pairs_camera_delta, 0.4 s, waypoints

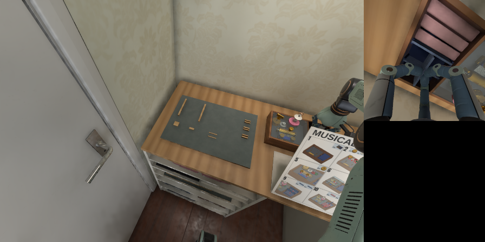R 616 48 757, 10 59 80, -93 -24 29, 2, tips 0 -12 132, 6 4 132, -6 4 131. Base. Camera 699, 0 -58 -82

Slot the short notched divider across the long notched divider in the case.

position x=+2 y=+1 z=+1 rotation rx=+3.4 ry=-6.9 rz=+4.9 grip=-2 thumb thumb_x=+0 thumb_y=+6 thumb_z=-3 index index_x=-5 index_y=-4 index_z=-5 middle middle_x=+5 middle_y=-4 middle_z=-4 | base forward=+0 left=+0 turn_left=+0.0
